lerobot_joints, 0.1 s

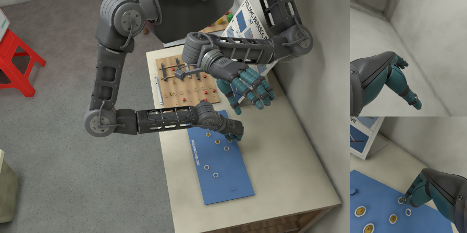R joints 11 42 -66 114 21 -43 10, 297 -44 48, 0 -1 -100, 52 85 -1, 0, tips 15 36 125, 17 51 125, 7 43 69, -10 41 62. L joints 53 -6 -80 111 -43 -104 65, 446 -154 505, 84 0 -55, -55 0 -84, 96, tips 15 12 123, 21 -106 124, 4 -106 125, -13 -107 122. Torso joints 535. Base. Camera 702 -471 1048, -52 25 -82, 57 82 -11
{"right_j1.pos": 11.1, "right_j2.pos": 41.7, "right_j3.pos": -66.4, "right_j4.pos": 113.8, "right_j5.pos": 20.5, "right_j6.pos": -43.4, "right_j7.pos": 9.6, "right_grip.pos": 0, "right_thumb_x.pos": 15.1, "right_thumb_y.pos": 35.7, "right_thumb_z.pos": 124.7, "right_index_x.pos": 16.6, "right_index_y.pos": 51.3, "right_index_z.pos": 125.5, "right_middle_x.pos": 6.7, "right_middle_y.pos": 43.3, "right_middle_z.pos": 69.3, "right_ring_x.pos": -10.2, "right_ring_y.pos": 40.5, "right_ring_z.pos": 62.2, "left_j1.pos": 52.9, "left_j2.pos": -6.0, "left_j3.pos": -80.4, "left_j4.pos": 111.1, "left_j5.pos": -42.6, "left_j6.pos": -103.8, "left_j7.pos": 64.7, "left_grip.pos": 100, "left_thumb_x.pos": 15.0, "left_thumb_y.pos": 12.0, "left_thumb_z.pos": 123.1, "left_index_x.pos": 21.1, "left_index_y.pos": -105.7, "left_index_z.pos": 124.2, "left_middle_x.pos": 4.0, "left_middle_y.pos": -106.2, "left_middle_z.pos": 125.3, "left_ring_x.pos": -12.6, "left_ring_y.pos": -106.9, "left_ring_z.pos": 121.5, "t1.pos": 535.4, "forward.pos": 0.0, "left.pos": 0.0, "turn_left.pos": 0.0}

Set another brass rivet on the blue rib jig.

{"right_j1.pos": 11.0, "right_j2.pos": 41.5, "right_j3.pos": -66.5, "right_j4.pos": 113.3, "right_j5.pos": 20.3, "right_j6.pos": -43.0, "right_j7.pos": 9.5, "right_grip.pos": 0, "right_thumb_x.pos": 15.9, "right_thumb_y.pos": 41.7, "right_thumb_z.pos": 123.0, "right_index_x.pos": 17.1, "right_index_y.pos": 50.5, "right_index_z.pos": 125.1, "right_middle_x.pos": 6.6, "right_middle_y.pos": 43.2, "right_middle_z.pos": 70.0, "right_ring_x.pos": -10.2, "right_ring_y.pos": 40.4, "right_ring_z.pos": 62.2, "left_j1.pos": 52.9, "left_j2.pos": -6.0, "left_j3.pos": -80.4, "left_j4.pos": 111.1, "left_j5.pos": -42.6, "left_j6.pos": -103.7, "left_j7.pos": 64.7, "left_grip.pos": 100, "left_thumb_x.pos": 15.0, "left_thumb_y.pos": 12.0, "left_thumb_z.pos": 123.1, "left_index_x.pos": 21.1, "left_index_y.pos": -105.7, "left_index_z.pos": 124.2, "left_middle_x.pos": 4.0, "left_middle_y.pos": -106.2, "left_middle_z.pos": 125.3, "left_ring_x.pos": -12.6, "left_ring_y.pos": -106.9, "left_ring_z.pos": 121.5, "t1.pos": 535.4, "forward.pos": -0.2, "left.pos": 0.1, "turn_left.pos": 0.0}
